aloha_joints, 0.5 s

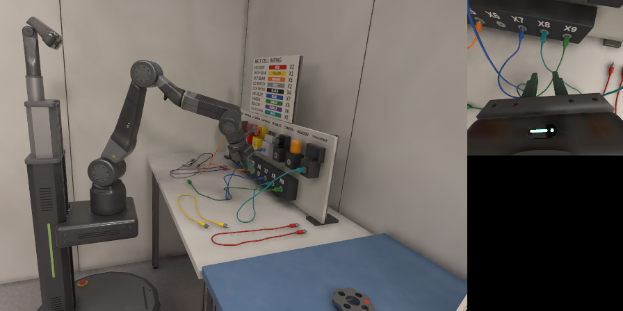R joints 26 30 73 24 55 -52, 595 -250 975, 49 13 -86, 27 -96 1, 30. Torso joints 346. Base. Camera 71 -1287 1328, 39 89 -25, 92 -38 7
[0.459, 0.522, 1.277, 0.411, 0.968, -0.903, 0.27, 0.346, 0.000, 0.000, 0.000]

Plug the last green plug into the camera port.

[0.395, 0.372, 1.458, 0.525, 1.168, -1.386, 0.27, 0.346, 0.000, 0.000, 0.000]
